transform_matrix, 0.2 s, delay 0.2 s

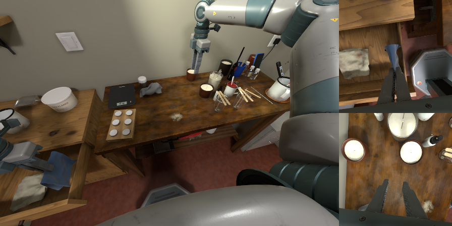R 695 -317 325, 0 0 -100, -100 0 0, 36. L 359 418 192, 0 0 -100, 1 -100 0, 5. Base. Head -14 50. Camera 129 -18 676, 62 -16 -77, -25 -97 0
right matrix: 0.003 -1.000 0.002 0.695 -1.000 -0.003 -0.003 -0.317 0.003 -0.002 -1.000 0.325; gripper: 0.036
left matrix: 1.000 0.005 -0.004 0.359 0.005 -1.000 -0.001 0.418 -0.004 0.001 -1.000 0.192; gripper: 0.005
base: 0.000 0.000 0.000
head: -0.251 0.878

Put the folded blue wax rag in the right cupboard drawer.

right matrix: 0.002 -1.000 0.001 0.695 -1.000 -0.002 -0.001 -0.317 0.001 -0.001 -1.000 0.325
left matrix: 1.000 0.005 -0.001 0.359 0.005 -1.000 0.002 0.419 -0.001 -0.002 -1.000 0.148; gripper: 0.007
head: -0.251 0.877
